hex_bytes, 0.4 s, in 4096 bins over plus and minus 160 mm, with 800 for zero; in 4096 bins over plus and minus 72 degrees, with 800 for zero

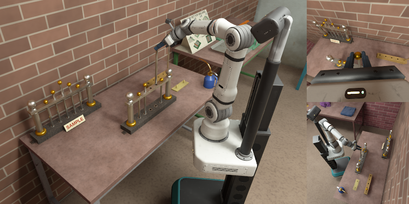R 30 615 1403, -72 64 27, 34 0 94, 23. Base. Camera 1864, 1 58 81, 100 -1 0

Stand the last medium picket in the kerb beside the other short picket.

7957FC84E800800800FFF800800800
